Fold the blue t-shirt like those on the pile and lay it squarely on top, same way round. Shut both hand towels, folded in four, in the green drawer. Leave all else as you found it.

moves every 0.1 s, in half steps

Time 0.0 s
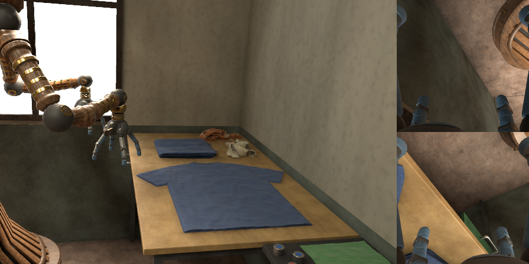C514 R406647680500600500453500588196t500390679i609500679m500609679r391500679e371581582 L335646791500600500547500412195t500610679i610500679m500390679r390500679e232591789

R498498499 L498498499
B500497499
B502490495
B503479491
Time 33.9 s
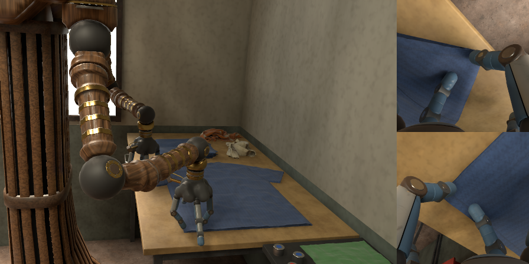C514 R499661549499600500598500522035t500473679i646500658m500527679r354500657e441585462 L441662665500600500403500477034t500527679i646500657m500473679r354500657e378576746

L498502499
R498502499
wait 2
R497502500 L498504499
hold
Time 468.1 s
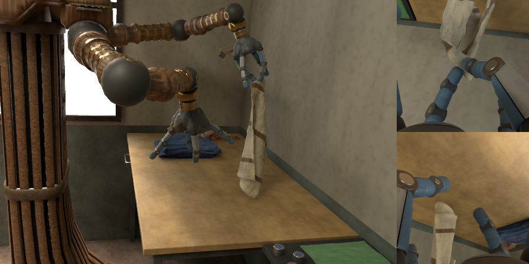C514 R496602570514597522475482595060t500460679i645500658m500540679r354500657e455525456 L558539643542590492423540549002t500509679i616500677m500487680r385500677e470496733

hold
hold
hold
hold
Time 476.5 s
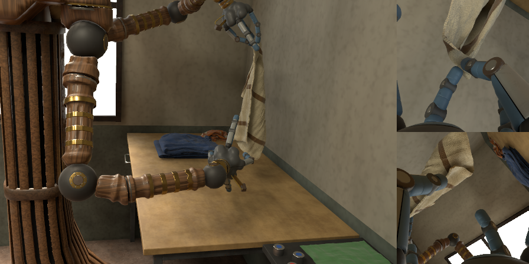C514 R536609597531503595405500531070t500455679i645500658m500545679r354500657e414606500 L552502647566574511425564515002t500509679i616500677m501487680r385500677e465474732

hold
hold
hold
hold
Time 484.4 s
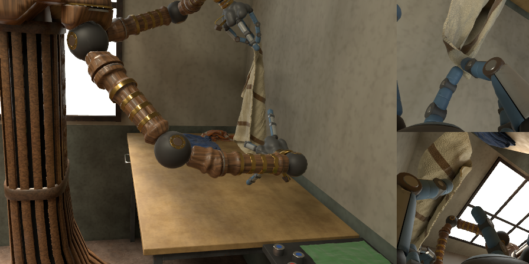C514 R561603606473511596406476476050t500466679i646500657m500535679r354500657e479580510 L552502647566574510425565514002t500509679i616500677m501487680r385500677e465474733

R492496514t500505500m500495500
R490496518t500505500m500495500
R490496518t500505500m500494500
R489496519t500505500m500494500
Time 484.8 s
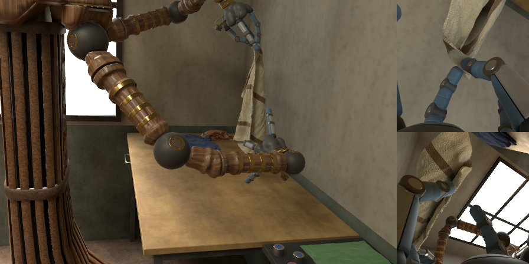C514 R559602609473511596406476476039t500471679i646500657m500530679r354500657e479581511 L552502647566574510425565514002t500509679i616500677m501487680r385500677e465474733

R489496519t500501500m500498499
R491496520t500504498i497500503m500493497r502500502
R490496522t500501499i500500501m500498499r501500500e506498509
R488496524t500504498i497500502m500494498r502500501e507498507
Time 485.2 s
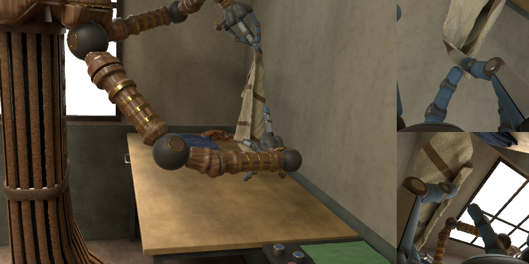C514 R558602613473511596406476476031t500474678i645500658m500525678r354500658e478582512 L552502647566574510425565514002t500509679i616500677m501487680r385500677e465474733

R490496522t500506498i494500505m500492497r505500504e506500509
R490496522t500507498i491500508m500490496r506500505e505502511
R490496525t500505498i493500506r506500505e505502513
R490496525t500495503i510500492m500507504r489500491e505502513
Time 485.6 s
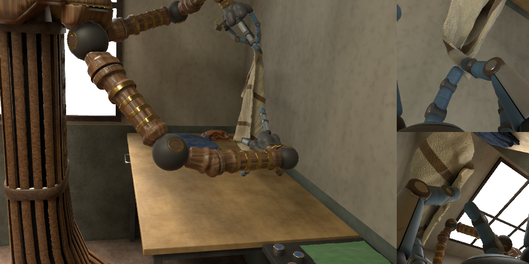C514 R556602617473511596406476476016t500481676i636500666m500516675r364500666e478583513 L552502647566574510425565514002t500509679i616500677m501487680r385500677e465474733

R490496525i510500491r489500490e506502512
R488496524r490500491e506502512
R488496524e506502512
R491498523r495500496e506500512
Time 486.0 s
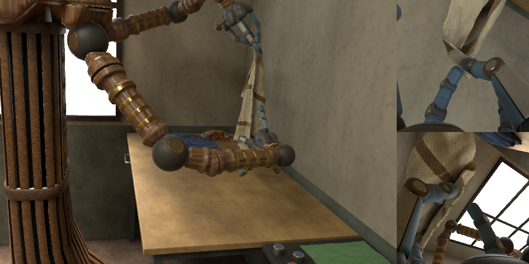C514 R554601623473511596406476476029t500475679i645500658m500524679r359500662e478584514 L552502647566574510425565514002t500509679i616500677m501487680r385500677e465474733

R491498523e508500513
R492498521e507500515
R492498521e506500512
R492496519e506500512
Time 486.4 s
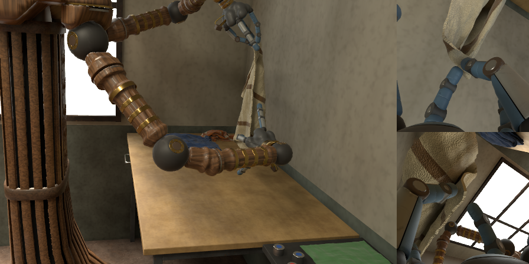C514 R554601627473511596406476476030t500475679i646500657m500524679r356500659e478585516 L552502647566574510425565514002t500509679i616500677m501487680r385500677e465474733

R492496519e506500512
R493498517e508498513
R493498517e509498511
R495498511
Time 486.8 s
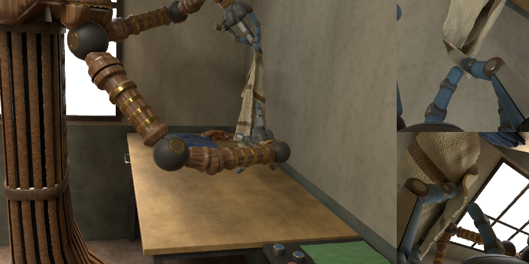C514 R553601631473511596406476476030t500475679i646500657m500524679r355500659e478585517 L552502647566574510425565514002t500509679i616500677m501487680r385500677e465474733

hold
hold
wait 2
Rt500505500m500495500
R498498503
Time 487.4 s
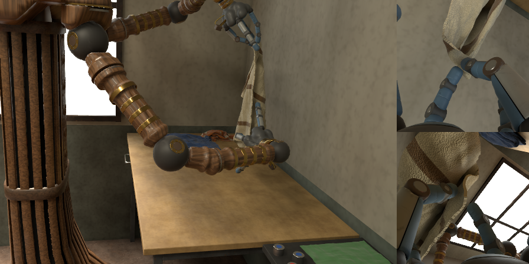C514 R552601632473511596406476476029t500476679i646500657m500524679r355500659e478585517 L552502647566574510425565514002t500509679i616500677m501487680r385500677e465474733

R497496505t500505500m500494500
Rt500505500m500494500
R495496504t500505500m500494500
Rt500505500m500494500
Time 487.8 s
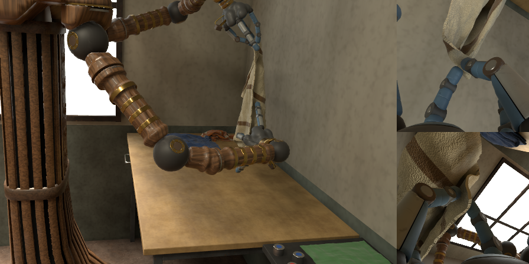C514 R552601633473511596406476476013t500484679i646500657m500516680r355500659e478585517 L552502647566574510425565514002t500509679i616500677m501487680r385500677e465474733

R497498505t500506499m500494499
Rt500505500m500493499
Rt500505500m500494499
Rt500505500m500495500
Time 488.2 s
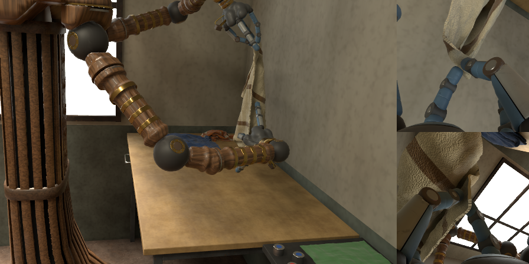C514 R552601633473511596406476476003t500489680i646500657m499511680r355500659e478585517 L552502647566574510425565514002t500509679i616500677m501487680r385500677e465474733

Rt500506499m500493501
Rt500507499m501492500
Rt500506499m501491499
Rt500509495i498500502m500485493r500500499
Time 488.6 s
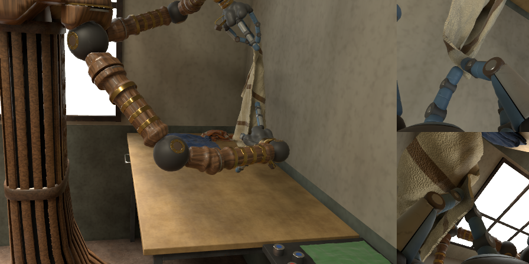C514 R552601633473511596406476476002t500489682i646500657m500510684r355500659e478585517 L552502647566574510425565514002t500509679i616500677m501487680r385500677e465474733

Rt500515491i494500505m500477488r504500503
Rt500519489i492500506m500472485r508500506
Ri492500506r508500506
Ri492500506r505500504
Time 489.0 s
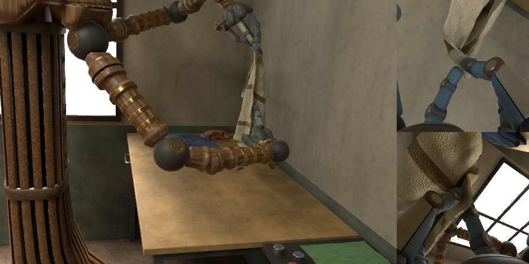C514 R552601633473511596406476476000t500489682i638500664m500508683r369500670e478585517 L552502647566574510425565514002t500509679i616500677m501487680r385500677e465474733

Ri492500505r502500501
Ri492500505
Ri492500505r501500500
Ri493500504r505500503
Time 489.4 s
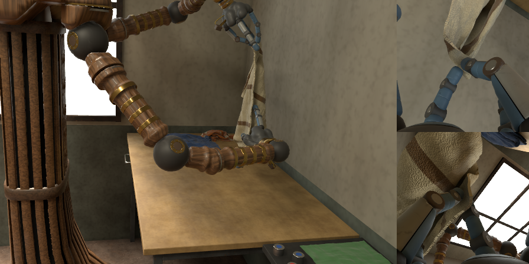C514 R552601633473511596406476476000t500489682i628500670m500508683r371500670e478585517 L552502647566574510425565514002t500509679i616500677m501487680r385500677e465474733

R496498499i493500504r507500504 L492498504
R495496494497500498500i493500504r507500504 L488502511497500500500
R492496490495500497500 L484506516496500502500e491508516
R492496487493500495500i495500503r504500502 L483510517495500504500
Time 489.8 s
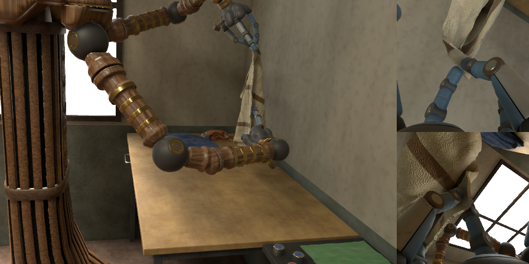C514 R552601631473513595406476476000t500489682i622500674m500508683r377500674e478585516 L550503649566575509425564513002t500509679i616500677m501487680r385500677e463475735

R492496487491502496500i495500503 L480510518
R493494485491502496500i495500503r503500501 L480510518496498502500
R493496485492500494500r503500501 L482510519495498504500
R491496484493500495500r503500501 L482512519495500504500
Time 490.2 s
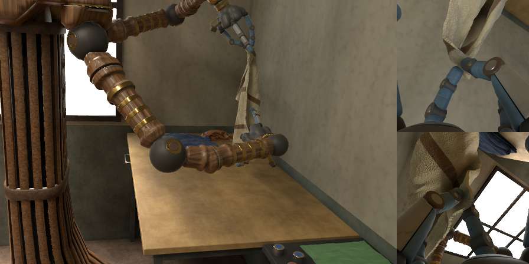C514 R551600628475520595405479479000t500489682i616500677m500508683r382500676e476584511 L546506653564577507423563511002t500509679i616500677m501487680r385500677e461478739

R490496486491500496500r503500501e504484483 L482512519493500503500
R492494487491500496500e507480480 L480512518
R493494485491500496500 L480512518495500504500
R491494484491500496500 L479514520495500504500
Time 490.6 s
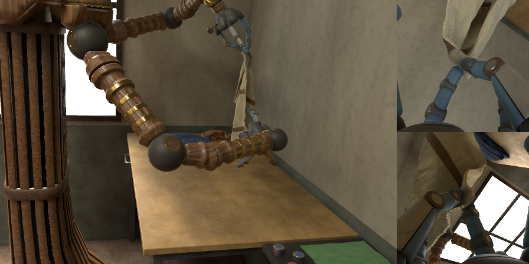C514 R549600624476528593404480481000t500489682i616500677m500508683r384500677e476582507 L543509656562578504422562508002t500509679i616500677m501487680r385500677e458482744

R491494484492500494500 L479514520493500503500
R490494486492500494500 L480514518493498503500
R491494484489500495500 L481516521495498504500e485516521
R490492483489500495500 L479516520495500504500
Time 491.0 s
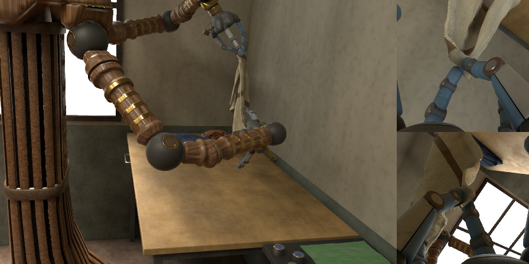C514 R548600621477534591403482482000t500489682i616500677m500508683r384500677e475579502 L540513660561580501420560505002t500509679i616500677m501487680r385500677e455486749

R489492485489500495500 L479516520493500503500
R489492485489500495500 L477516518493500503500
R490492486489500495500 L479518520495500504500
R490492486490500493500 L479518520495500504500
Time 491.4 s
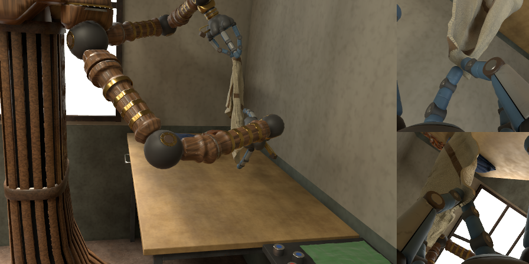C514 R546598617480543588402485484000t500489682i616500677m500508683r384500677e474576497 L535517664558581497419559502002t500509679i616500677m501487680r385500677e451491755

R489492485490500493500 L479520520494500505500
R489492485489500495500e502480480 L479520520494498505500
R489492485489500495500e505476479 L477520518494498505500
R489492485489500495500 L477520518494498505500
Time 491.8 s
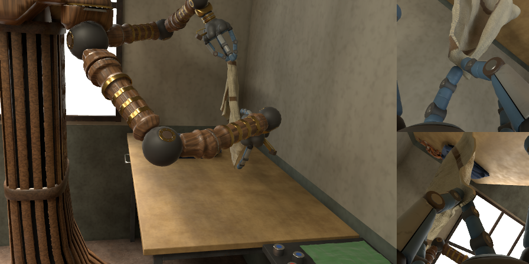C514 R545597613482551584402489486000t500489682i616500677m500508683r384500677e473572492 L531522668555583494417555499002t500509679i616500677m501487680r385500677e446496759

R488490486489500495500 L480520518495498507500e484518516
R488490486489498495500 L479520520494498508500e481516516
R489490485487498494500 L479522520494498508500
R489490485487500494500 L480522518495498507500
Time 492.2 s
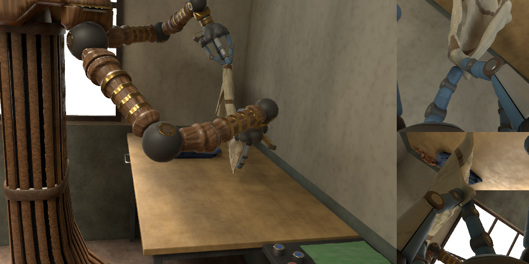C514 R543596610484559579401492486000t500489682i616500677m500508683r384500677e474568488 L527527672551586491414551495002t500509679i616500677m501487680r385500677e442500763

R489488488490500493500 L480522518494498508500
R488488486490498493500 L479524517494498508500
R488488486489498495500 L479526520495498507500
R488488486489498495500 L480526518494498508500
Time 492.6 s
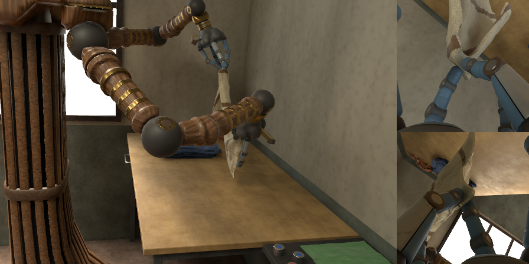C514 R541594607486565575401495486000t500489682i616500677m500508683r384500677e474563485 L523532675547587489412547492002t500509679i616500677m501487680r385500677e438506766

R488488486487498494500e509466487 L480524515494498508500
R488486486487500494500 L480524515496498509500
R488486486489500495500 L480526515497498508500
R486488488489498495500 L480526515495498507500
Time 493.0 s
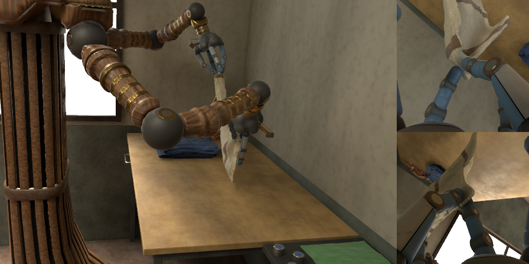C514 R539592603490573568401498486000t500489682i616500677m500508683r384500677e474557481 L519539679541590486409540489002t500509679i616500677m502488680r385500677e434511769

R487486491489498495500 L480524515494498508500
R486486492489500495500 L481526513494498508500
R486486492489500495500 L484526513495498507500e485522507
R486486492489498495500 L482526512497498508500e484514509
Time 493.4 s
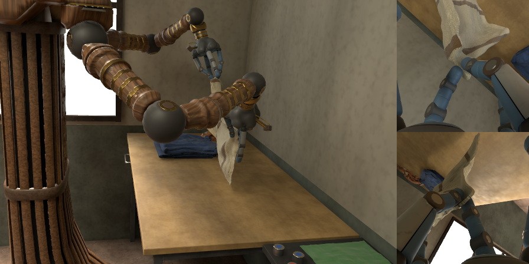C514 R536589601492579561401501486000t500489682i616500677m500508683r384500677e475552479 L515545681536591483407534486002t500509679i616500677m502488680r385500677e430517771

R486486492489498495500 L482524512497498508500
R486486492489498495500 L483524510497496508500
R485486494489498495500 L483526510497496508500
R485484494489498495500 L481524509500498507500
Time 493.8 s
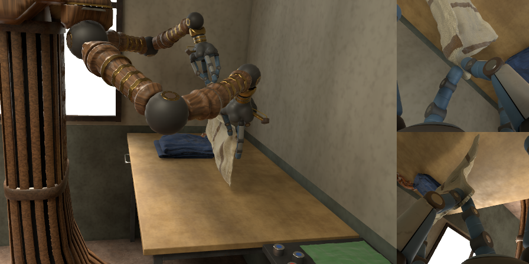C514 R534587599495584554401504484000t500489682i616500677m500508683r384500677e477546477 L512551684532593481406529483002t500509679i616500677m502488679r385500677e427520772

R485484494488498496500 L481524509500498507500
R485484494490498498500 L484524509498496506500
R485486494490498498500e516468501 L484524509498496506500
R486486495491498496500e514466500 L483524507497498508500
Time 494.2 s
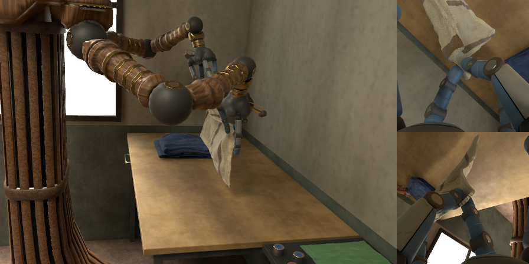C514 R531584598497588547402505483000t500489682i616500677m500508683r384500677e479539476 L508557685527594481405524481002t500509679i616500677m502488679r385500677e424524773

R486484495491498496500e515470503 L483524507497498508500
R486484495490498498500 L485524507500498507500
R486484495490498498500 L485524507500498507500
R487484494491498496500 L485524507498496506500e492510501
